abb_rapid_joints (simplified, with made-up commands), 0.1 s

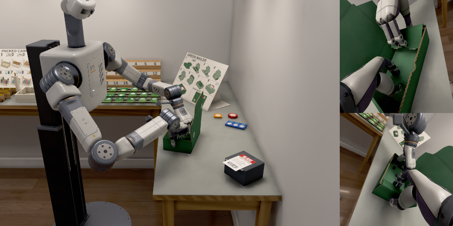R joints 43 26 -58 98 72 -59 -31, 477 33 851, 2 17 -99, 11 98 17, 38, tips 15 20 124, 24 73 126, 6 74 126, -10 40 67, -21 39 60. L joints 27 46 -44 112 48 -63 2, 489 165 818, 1 6 -100, -71 70 3, 30, tips 15 -24 124, 23 -67 125, 6 -70 125, -10 -40 66, -22 -39 60. Torso joints 700. Base. Camera 736 -1294 1594, -19 89 -40, 98 21 0
T_ROB_R: MoveAbsJ [42.9,25.9,-57.9,98.3,72.1,-59.4,-31.4], v10, fine, tool0;
T_ROB_R: g_MoveTo 38.1;
T_ROB_R: Set_thumb [14.8,20.4,124.3];
T_ROB_R: Set_index [24.0,73.4,125.7];
T_ROB_R: Set_middle [5.7,73.6,125.7];
T_ROB_R: Set_ring [-9.7,40.2,66.5];
T_ROB_R: Set_little [-21.3,39.3,59.9];
T_ROB_L: MoveAbsJ [27.1,45.7,-43.9,112.2,47.7,-62.5,1.6], v10, fine, tool0;
T_ROB_L: g_MoveTo 29.5;
T_ROB_L: Set_thumb [14.9,-23.9,124.5];
T_ROB_L: Set_index [23.5,-67.2,125.3];
T_ROB_L: Set_middle [6.0,-69.5,124.9];
T_ROB_L: Set_ring [-9.8,-40.2,66.5];
T_ROB_L: Set_little [-21.6,-39.2,59.8];
Set_torso [699.8];
Set_base [0.0,0.0,0.0];

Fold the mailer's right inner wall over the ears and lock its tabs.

T_ROB_R: MoveAbsJ [47.5,22.4,-62.0,96.0,66.5,-66.4,-24.7], v200, fine, tool0;
T_ROB_R: g_MoveTo 37.9;
T_ROB_R: Set_thumb [15.4,20.1,124.3];
T_ROB_R: Set_index [24.1,74.0,125.7];
T_ROB_R: Set_middle [5.6,72.8,125.8];
T_ROB_R: Set_ring [-9.8,39.4,65.9];
T_ROB_R: Set_little [-21.1,39.4,60.0];
T_ROB_L: MoveAbsJ [27.0,44.6,-45.2,110.1,46.6,-63.0,1.2], v100, fine, tool0;
T_ROB_L: g_MoveTo 42.3;
T_ROB_L: Set_thumb [15.2,-24.4,124.7];
T_ROB_L: Set_index [25.7,-92.2,126.2];
T_ROB_L: Set_middle [6.0,-70.2,125.8];
T_ROB_L: Set_ring [-9.9,-39.5,65.8];
T_ROB_L: Set_little [-21.4,-39.2,59.9];
Set_torso [698.7];
